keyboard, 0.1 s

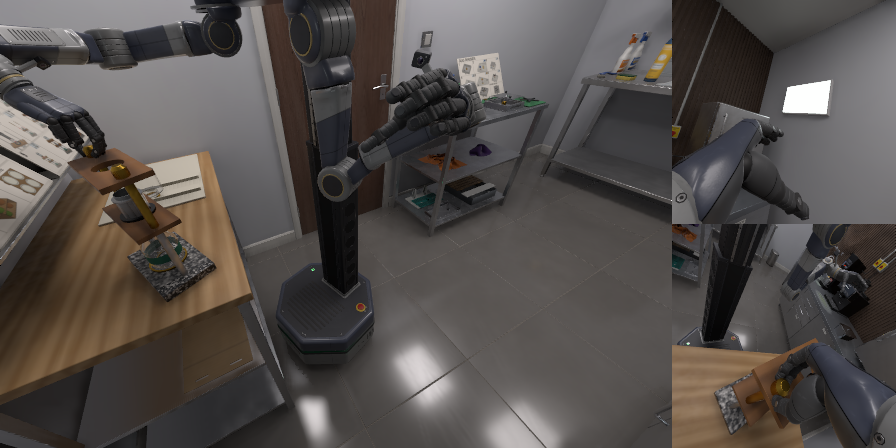R -571 207 566, 0 100 0, 99 0 -11, 18, tips 14 28 124, 24 61 125, 6 61 125, -9 40 61, -21 40 55. L 49 105 315, -85 26 -45, -18 67 72, 96, tips 15 12 123, 21 -106 124, 4 -106 125, -13 -107 122, -28 -104 102. Base. Camera 1385, -3 62 78, 100 5 0

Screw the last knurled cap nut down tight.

R> a1 e10 x15 ring 0 0 -2
